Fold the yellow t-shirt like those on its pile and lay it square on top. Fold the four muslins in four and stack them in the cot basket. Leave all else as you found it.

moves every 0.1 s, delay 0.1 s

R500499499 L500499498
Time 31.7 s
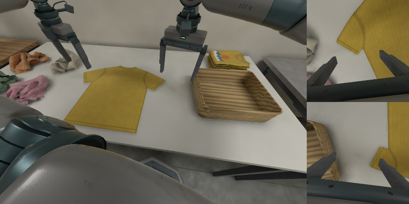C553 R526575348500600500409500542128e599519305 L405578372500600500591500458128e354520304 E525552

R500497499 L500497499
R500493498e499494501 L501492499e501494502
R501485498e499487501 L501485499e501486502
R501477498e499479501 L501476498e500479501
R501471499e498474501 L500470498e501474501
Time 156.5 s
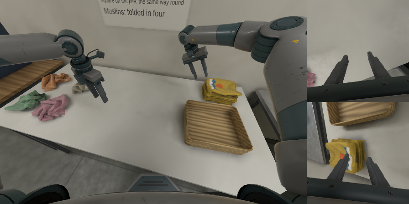C550 R579602395551585487423551538053e594528335 L432601346500600500586500449058e358531302 E500549

R533505490503499514512
R534506490503499514500
R534507490503499515512
R533507490503499515500
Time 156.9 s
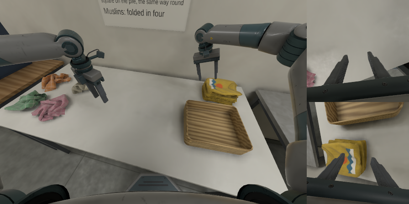C550 R590604393537593491416537539078e611529328 L432601346500600500586500449058e358531303 E500549

R533508490503499514500
R534508489503499513500
R536509489503500512500
R537510489503500511500
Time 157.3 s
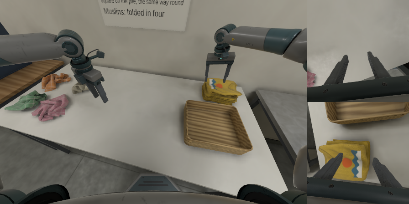C550 R600606390522597494411523539090e627532318 L432601346500600500586500449058e358531303 E500549

R536512490503500511500
R531514491503500511500
R525516493503500510500
R517519495502500507500e512511488
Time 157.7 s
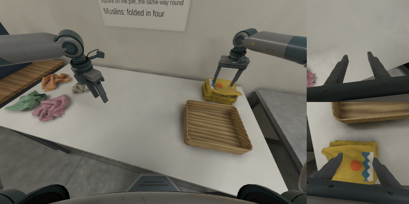C550 R613611386507600498408507539090e639537308 L432601346500600500586500449058e358531303 E500549

R510522496502500504500
R505523498
R502521498
R501519498
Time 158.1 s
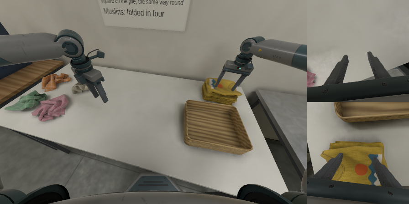C550 R618618385500600500408500539090e643541304 L432601346500600500586500449058e358531303 E500549

R500517498
R500513499
R500510499
R499507499
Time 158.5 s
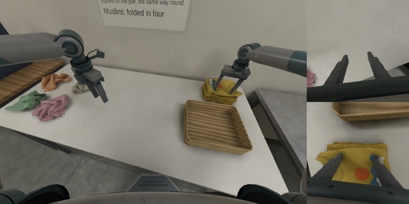C550 R619625385500600500408500539090e643543304 L432601346500600500586500449058e358531303 E500549

R499504499
hold
R500501499
hold
hold
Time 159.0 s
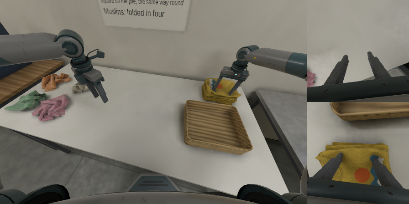C550 R618627385500600501408500539090e643544304 L432601346500600500586500449058e358531303 E500549

hold
R500496499
R500491499499500499500
R499481499499500497500
R498473500499500496500
R495466500499500495500
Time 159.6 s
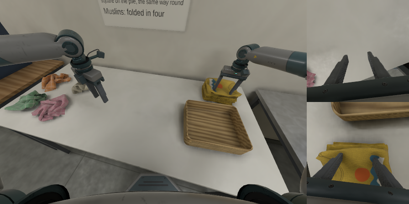C550 R618624385501600500408501539090e642543304 L432601346500600500586500449058e358531303 E500549

R491465501498500494500
R481466503498500493500
R471469506498500493500e475479523
R463472508498500493500
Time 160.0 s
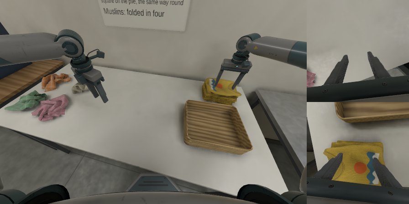C550 R616613386508600498408508539090e639538307 L432601346500600500586500449058e358531303 E500549

R459475509498501493500
R458480509498503492500
R459483507499505490500
R460486504499507489500
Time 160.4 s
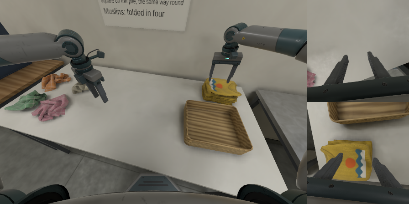C550 R603605389516599496410517540090e630531315 L432601346500600500586500449058e358531303 E500549

R459488501500508488500
R458490498500509488500
R458491496500509488500
R462493495500508489500
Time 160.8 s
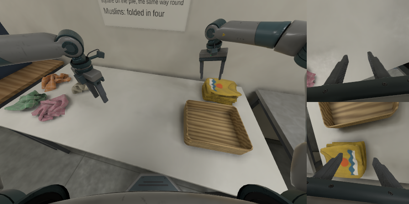C550 R589601390529595493417529548090e616527324 L432601346500600500586500449058e358531303 E500549

R468495495500507491500
R478497496500505494500e471495513
R486499497500503496500e479497509
R493499498
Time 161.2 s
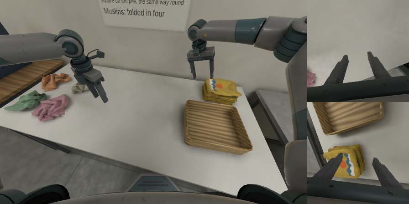C550 R577599389540591490426539554090e604525330 L432601346500600500586500449058e359531303 E500549

hold
hold
hold
R502499500500500501500
R505499502
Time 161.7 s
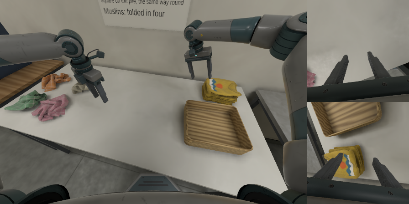C550 R575599389541590489427540555090e602524331 L432601346500600500586500449058e358531303 E500549

R510500506501499503500
R516500509502498504500
R522501513503497506500
R528502516503497506500
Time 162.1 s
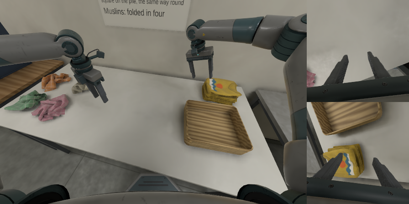C550 R578599391539592490425538555090e604525330 L432601346500600500586500449058e358531303 E500549

R531503518503496507500
R533504518503496508500
R534505518504496508500
R535507517504496508500
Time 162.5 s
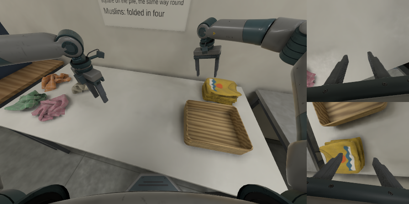C550 R587600397531595495420529553090e611527328 L432601346500600500586500449058e358531303 E500549

R535508516504496508500
R534508515504496509500
R536509514505497509500
R537510513505497509500
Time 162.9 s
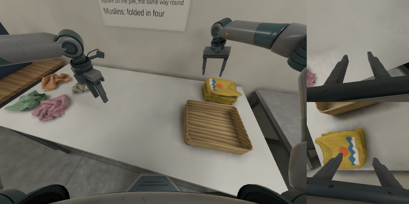C550 R599603403522598500415519550090e618531324 L432601346500600500586500449058e358531303 E500549

R539512511505497508500
R540513511505497508500
R536516509505498508500
R530518508505498508500
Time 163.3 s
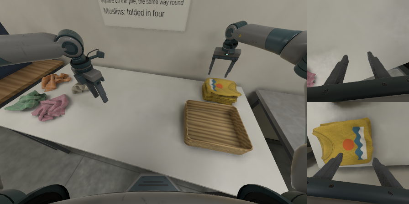C550 R612607408511599506412507547090e625536321 L432601346500600500586500449058e358531303 E500549

R520521506503498506500
R511523505
R504525503
R501525501501500500500
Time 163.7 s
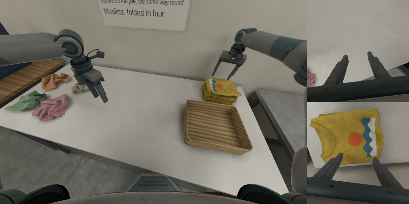C550 R620614411503600509411498545090e627542319 L432601346500600500586500449058e358531303 E500549

R500522500
R500518499
R500515499
R500512499
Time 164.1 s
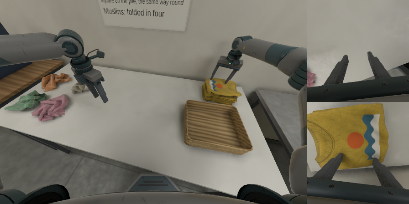C550 R621623411503599510411498545090e627546319 L432601346500600500586500449058e358531303 E500549

R500508499
R500505499
hold
hold
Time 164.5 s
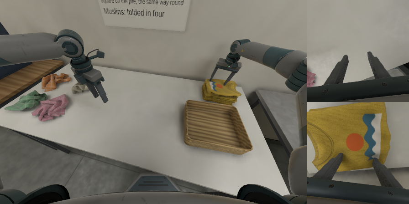C550 R621626411503599510411498545090e627548320 L432601346500600500586500449058e358531303 E500549

R500502498
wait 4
R501499498
R500495498499500499497
R500487498
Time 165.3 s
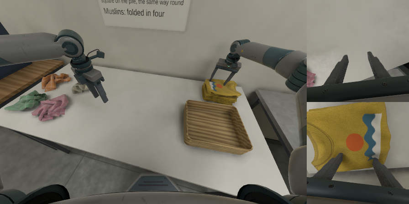C550 R621626411503599510411498545090e627548320 L432601346500600500586500449058e358531303 E500549

R499480498498500498500
R498472497497501497500
R495467496496501496497
R488465493495501495500
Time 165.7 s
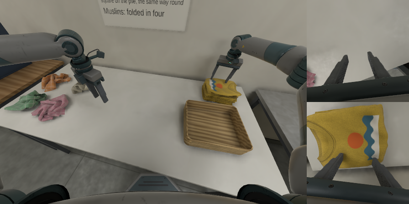C550 R621621411505600508411500545087e626545320 L432601346500600500586500449058e358531303 E500549

R479465491494500495500
R466467488494500495500
R457470485494500494496
R452474482494501494500
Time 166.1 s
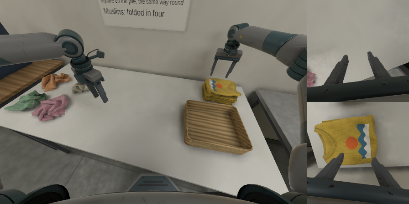C550 R613608408511599501412509546080e622538323 L432601346500600500586500449058e358531303 E500549

R452477479495501495500
R455479476497502497500
R457482473499503499496
R458483469500505500500e499484497
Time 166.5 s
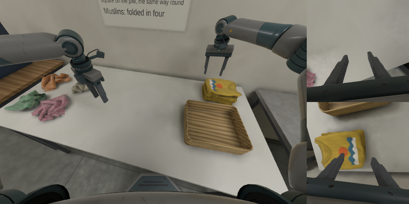C550 R597600401517598496413517546076e618532324 L432601346500600500586500449058e358531302 E500549

R458484467500506501497
R458486464500505501500
R460488461500505501500
R464490459500505500500
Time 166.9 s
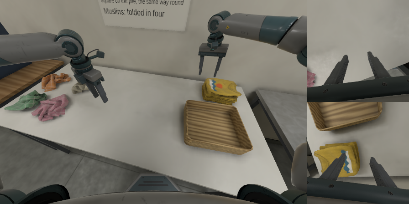C550 R582595390517598496416517552073e619527322 L432601346500600500586500449058e358531303 E500549

R469492457500505501496
R476495455500502502500
R481497453500498503500
R485498452500493505500
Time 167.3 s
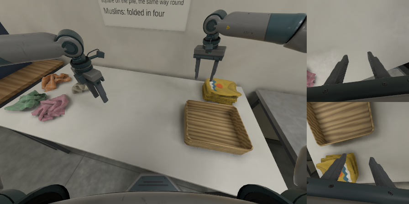C550 R572593376517599497418516555069e622524320 L432601346500600500586500449058e358531303 E500549

R486499450500490506495e522500482
R487499450499488507500e524501480
R487500449499487507500e523502480
R487500451499488507500e521505482
